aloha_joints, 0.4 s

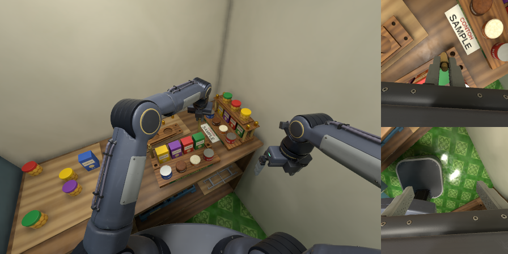R joints -22 -7 -23 120 -25 68 8, 310 -289 232, 0 0 -100, 0 -100 0, 110. L joints -28 59 -2 55 -23 62 25, 629 -40 182, 25 -4 -97, -17 -99 -1, 14. Torso joints 533. Base. Head 1 46. Camera 53 0 727, 69 1 -73, 1 -100 0
[-0.495, 1.030, -0.038, 0.959, -0.403, 1.090, 0.435, 0.13, -0.378, -0.121, -0.402, 2.094, -0.431, 1.186, 0.148, 1.00, 0.533, 0.000, 0.000, 0.000, 0.013, 0.811]

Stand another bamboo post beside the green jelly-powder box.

[-0.531, 1.101, -0.047, 0.957, -0.407, 1.035, 0.493, 0.00, -0.379, -0.120, -0.403, 2.094, -0.431, 1.186, 0.148, 1.00, 0.533, 0.000, 0.000, 0.000, 0.013, 0.811]
